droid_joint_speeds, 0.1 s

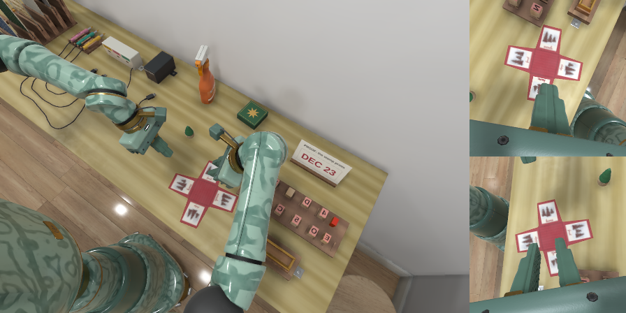R joints 63 33 -58 69 131 -109 134, 504 -167 1133, -19 51 -84, 93 36 0, 20. L joints 78 20 -90 95 -126 71 -12, 452 -37 1131, 15 -42 -90, -94 -35 1, 0. Torso joints 530. Base. Camera 337 -372 1734, 34 28 -90, 66 -75 1

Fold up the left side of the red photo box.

[0.03, 0.04, -0.04, 0.06, 0.01, 0.05, 0.00, 0.82, 0.01, 0.00, 0.02, 0.03, -0.03, 0.03, 0.02, 1.00, -0.081, 0.000, 0.000, 0.00]
